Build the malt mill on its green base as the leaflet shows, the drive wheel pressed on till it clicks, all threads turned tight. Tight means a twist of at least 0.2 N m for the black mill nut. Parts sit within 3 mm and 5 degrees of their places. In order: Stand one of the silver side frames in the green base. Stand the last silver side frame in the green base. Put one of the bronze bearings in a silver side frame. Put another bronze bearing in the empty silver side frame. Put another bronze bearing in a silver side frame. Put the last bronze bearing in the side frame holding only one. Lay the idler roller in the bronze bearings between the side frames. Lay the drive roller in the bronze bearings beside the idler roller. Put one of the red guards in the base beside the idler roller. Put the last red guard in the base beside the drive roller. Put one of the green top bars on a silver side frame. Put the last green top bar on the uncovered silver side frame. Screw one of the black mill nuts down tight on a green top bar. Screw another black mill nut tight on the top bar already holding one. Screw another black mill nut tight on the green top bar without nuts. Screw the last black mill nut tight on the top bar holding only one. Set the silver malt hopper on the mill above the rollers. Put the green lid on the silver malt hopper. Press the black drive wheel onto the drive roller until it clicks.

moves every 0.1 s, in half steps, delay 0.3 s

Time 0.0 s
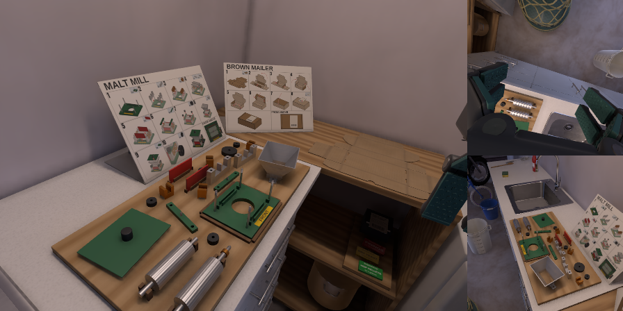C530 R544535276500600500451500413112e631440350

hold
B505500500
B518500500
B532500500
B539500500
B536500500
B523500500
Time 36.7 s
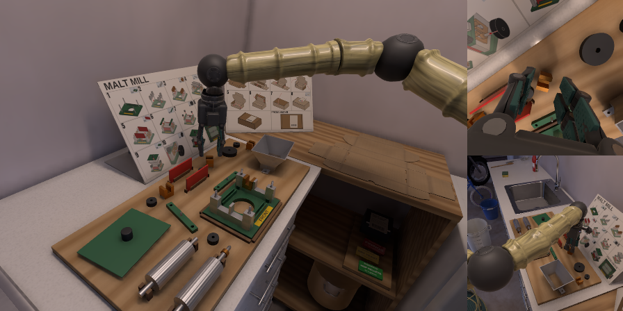C530 R490593420501600500599499516043e609516423

R498518499500502500500
R498536499
R498540499
R501530498
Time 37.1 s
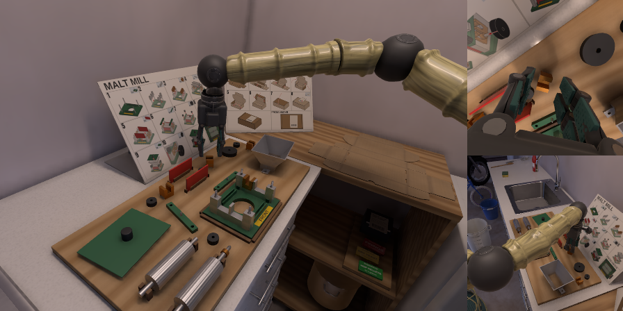C530 R490593420501600500599499516043e609516423

R501518498
hold
R498502499
hold
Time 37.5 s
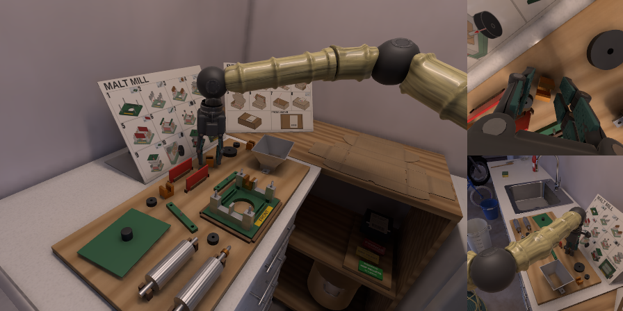C530 R490601420501600500599499515043e608518423

hold
R501498498
R501498498500500500460
R500498500500500500460
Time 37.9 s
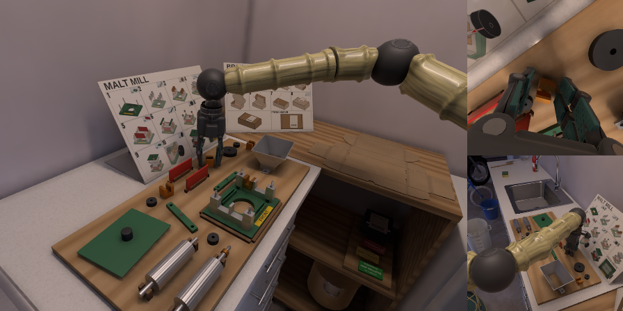C530 R490602420501600500599499515043e608519423

R500498500500500500460
R500500497500500500477
R500496497
R501476496e504494501
R501454488500496500500e506484499
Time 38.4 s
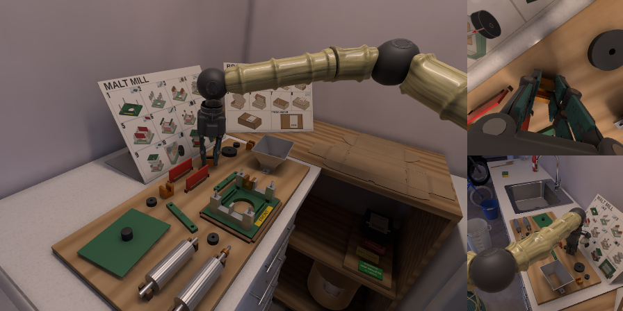C530 R490601420501600500599499515022e608519423

R508434463498484499500e510474497
R513430434496472499500e512470497
R516438411494464498500e511472496
R519454401492458497500e507478495
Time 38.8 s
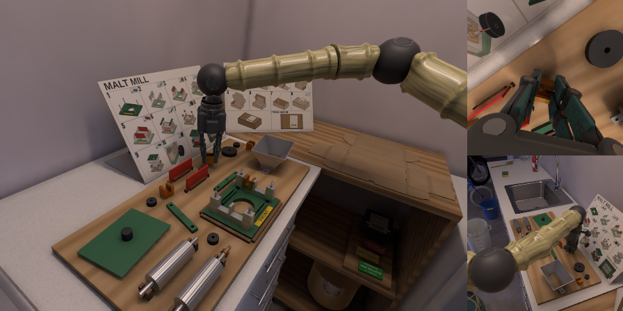C530 R490597420501600500599500516022e609517423

R521466395492454497500e499484494
R523472393492454497500e495488493
R522478390492454494500e489490491
R522484390492454494500e481492488
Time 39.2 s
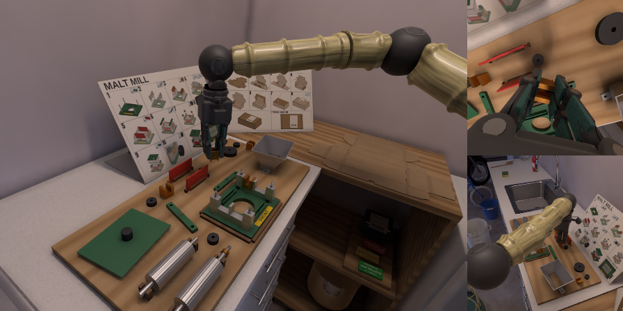C530 R494584403502600497592499540022e611511422

R519494391492454494500e477496487
R520506399494456495500e473502486
R517520420495466496500e473508489
R512532446497478495500e478512493
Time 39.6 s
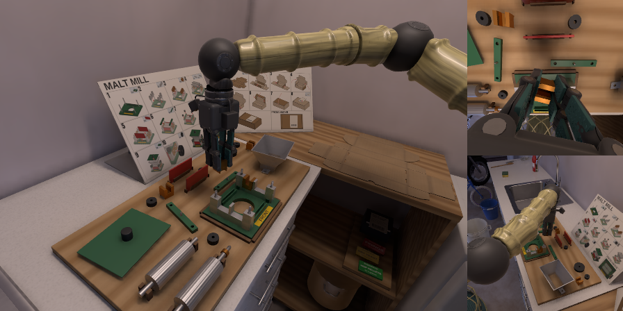C530 R499579380507600493573499568022e610508420

R507534472497488498500e484516498
R501526488498494499500
R500514497
R500506497
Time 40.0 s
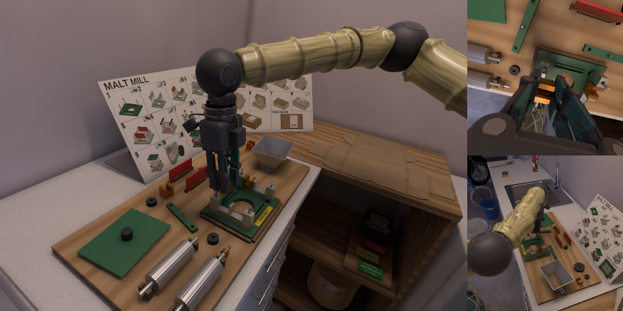C530 R503583363512599493553499585022e604510418

hold
R500500500
hold
hold
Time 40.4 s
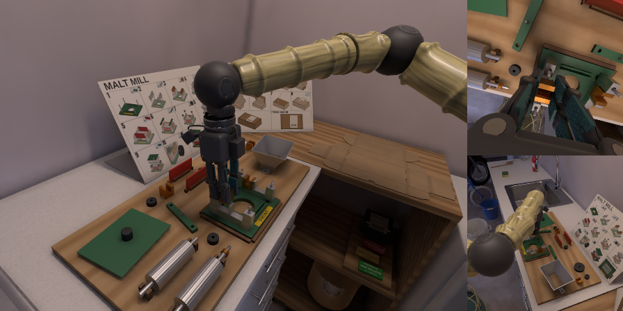C530 R503587362513599492551500586022e603511418

R501502498
R501506498502500501500
R500508500
R498506499
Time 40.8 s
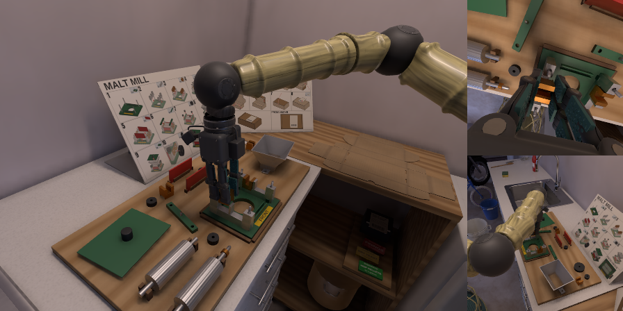C530 R503587362513599493551500586022e603511418

R497504500
R497502500
R497504500502500501500
R498506499502500504500
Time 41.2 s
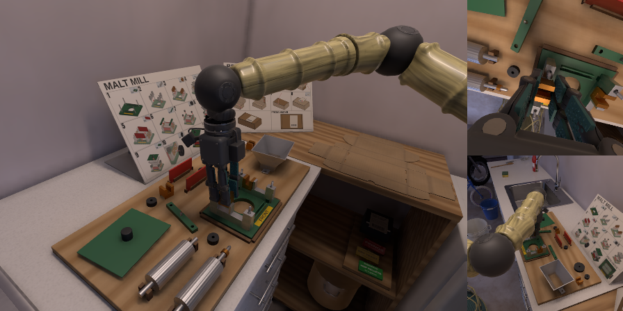C530 R503589362512599493551500586022e603512418

R502506497504500508500
R504508498507500511500
R504510498509500512500
R502512497507500511500
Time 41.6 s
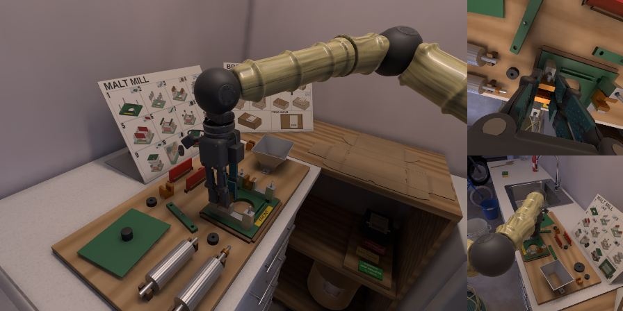C530 R503590362511599494551499586022e603512418

R501512498504500508500e509506507
R501512498503500505500e505510507
R500510500e502506504
R501508498
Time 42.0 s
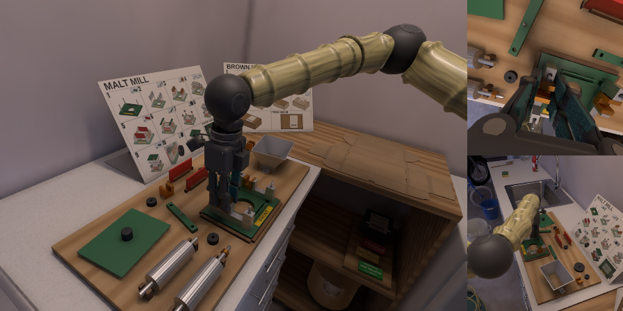C530 R504592361503600499551499586022e605511419

hold
R501502498
hold
hold
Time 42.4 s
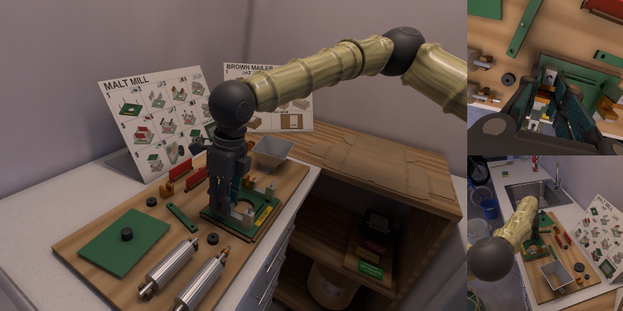C530 R504595362501600500551499586022e606512420

R500502500500500500521
hold
hold
hold
R500488497
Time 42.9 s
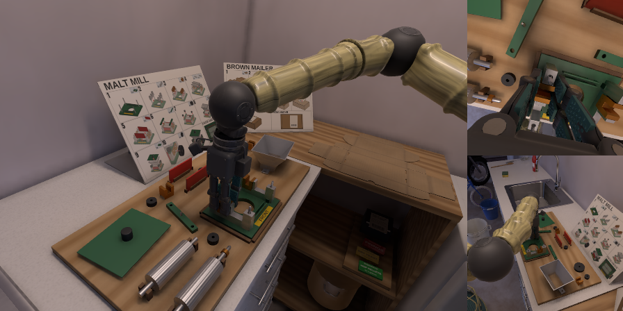C530 R504595361501600500551499586023e606512420

R500470497
R493450502500508500500
R484438508500524500500e501470488
R470444515500540500500e493476487
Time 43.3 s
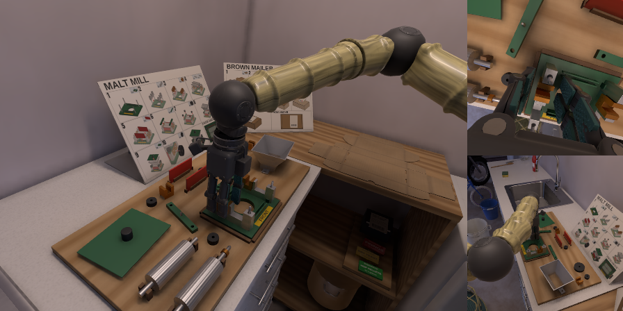C530 R504594361501600500551499586043e606512420

R460466519500554500500e481484482
R452486523500562500500e473488479
R452500523500564500500e470492479
R453504524502564501500e470492479
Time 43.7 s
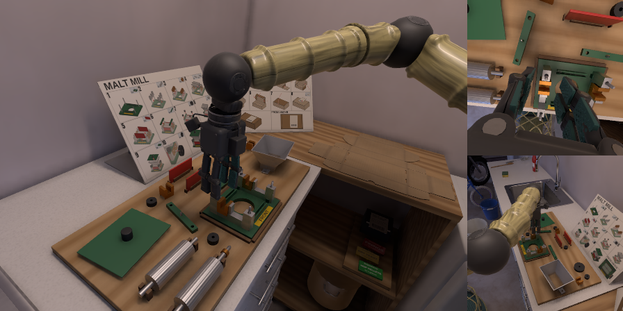C530 R499582364501600500568500573043e606506418

R453506524502564501500e470494479
R453506524500564500500e469498478
R452506523500564500500e466502478
R452508523502564501500e467500477
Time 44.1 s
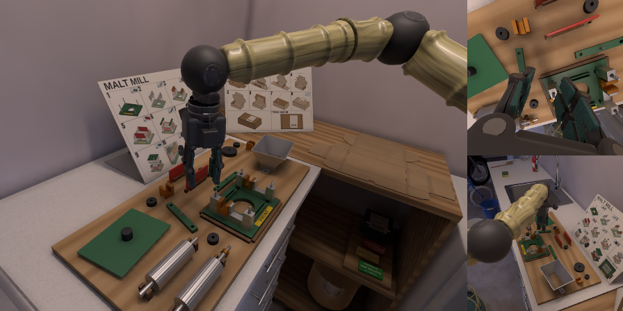C530 R489582369501600500594499533043e600504413

R454508523502564501500e466498476
R454510523502564501500e466502476
R454514523500562500500e464504474
R458522521500554500500e466512478
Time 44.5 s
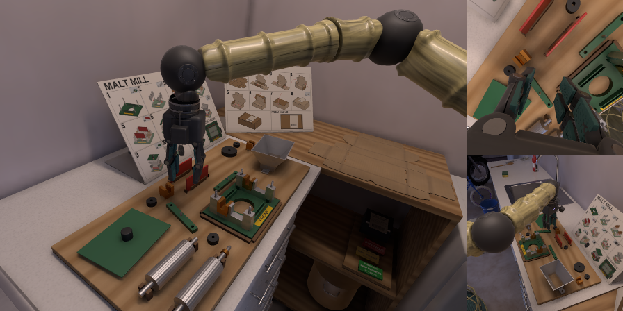C530 R478584374501600500599499486043e593504408

R466528517502544501500e472514483
R479530511502532501500
R488524506502518501500
R496518502
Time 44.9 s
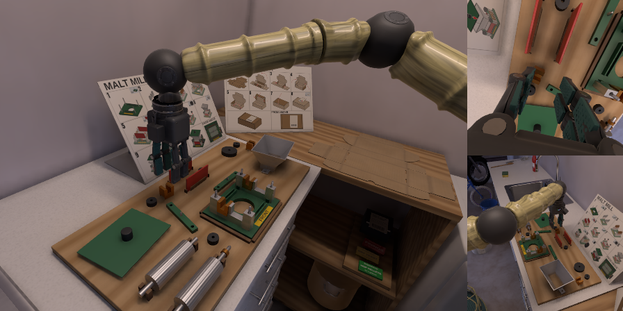C530 R469588378501600499584498446043e585506403

R497510500
R500504500500500500500
hold
hold
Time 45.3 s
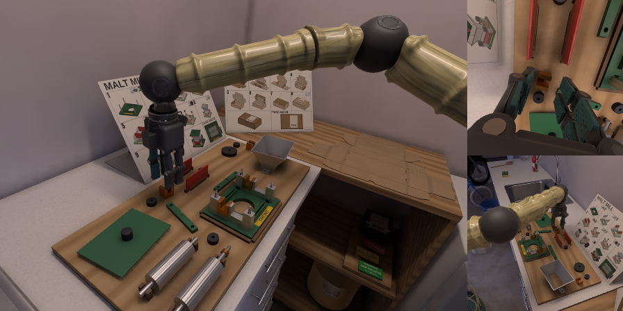C530 R467593380501600500577499436043e582508401

hold
R499518502
R499534502499500502500
R499536502
R500526500e496516505
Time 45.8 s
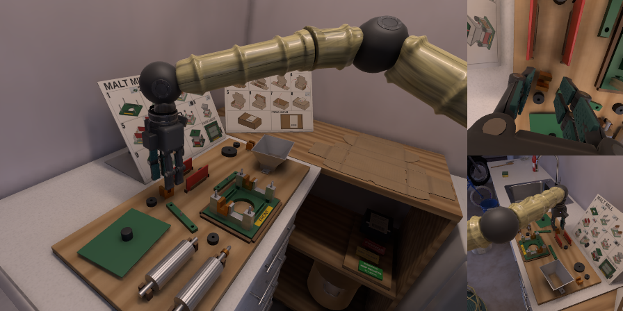C530 R467593380501600500577499436043e582508401

R500514497e498512503
Re499506502
R500500500
hold
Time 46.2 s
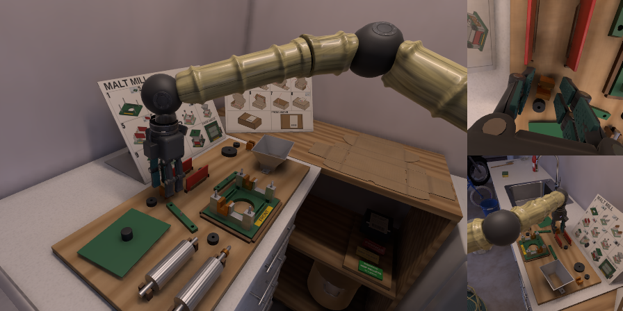C530 R467600380500600499577499436043e581512402

hold
hold
R501500498500500500460
R501500498500500500460
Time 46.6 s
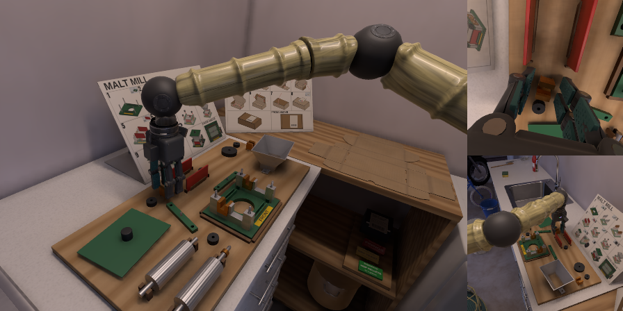C530 R467601380500600499577499436043e581512402

R500500500500500500462
hold
R500496500
R501478498500502500500
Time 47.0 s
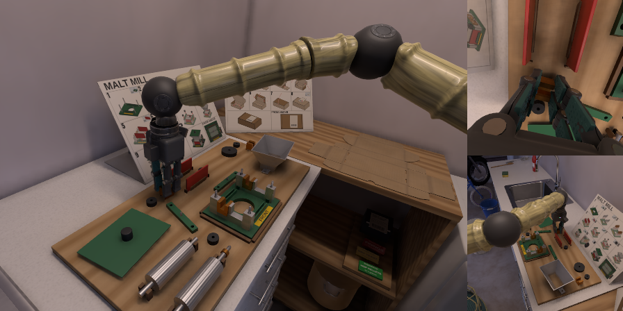C530 R467601380500600499577499436022e581512402

R507456498500506500500
R530436498499520502500
R557430499499536502500e560450527
R578442500498548503500
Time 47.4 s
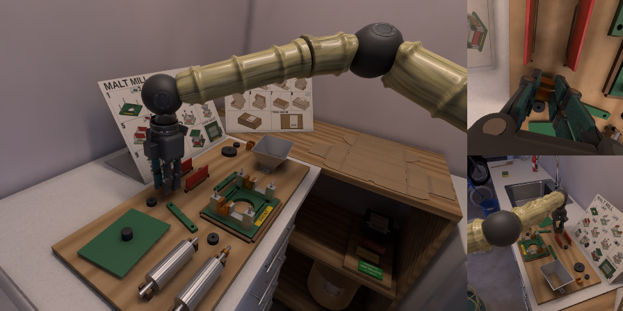C530 R467598380500600499576499435022e582511402

R588464501498556503500
R594480500498560503500
R595486498496562505500e591458530
R595490498496562505500e590462527
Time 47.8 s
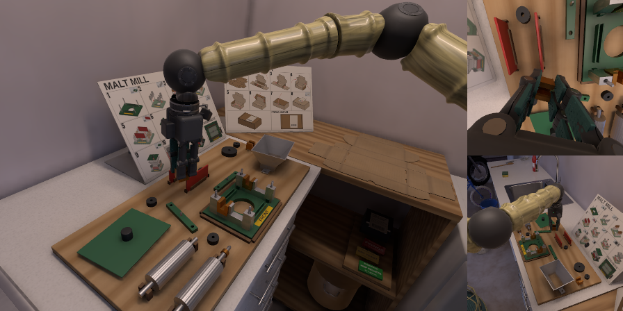C530 R480586380497600498555500416022e593501407

R596494501498560503500e585462521
R594496500500560503500e583460514
R594496497500562503500e582460509
R590498499502560504500e577462502
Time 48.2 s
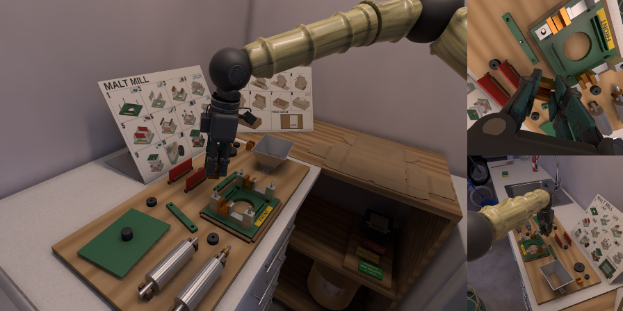C530 R497583380493600499519500402022e612491413

R584502500502554504500e570466499
R568506500500544503500e554474499
R550508501502532501500e535482497
R530512501501520498500
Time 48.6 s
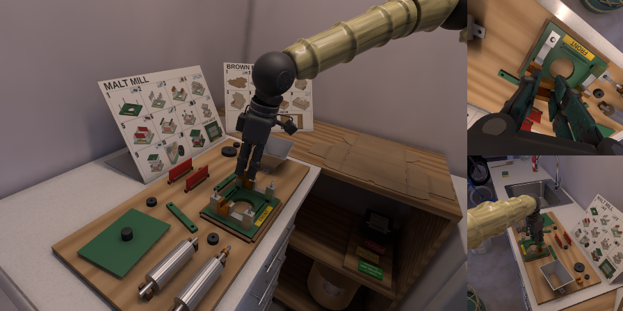C530 R517583381489599503474500403022e630482416

R517512498500512500500
R507508498
hold
R500500500
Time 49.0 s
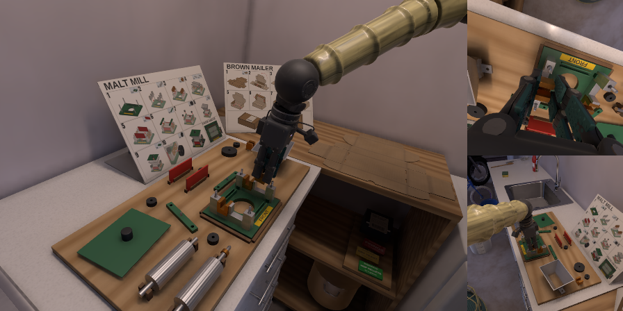C530 R529585381489599507450500414022e639479415

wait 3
R498502499
R497508498502500501500
R497508498
R500506497
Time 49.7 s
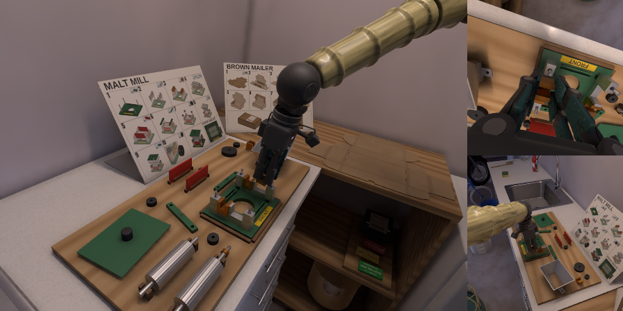C530 R530586381489599507449500414022e639479415

R503504500
R504504498
R501504498500500497500
R500506497498500496500
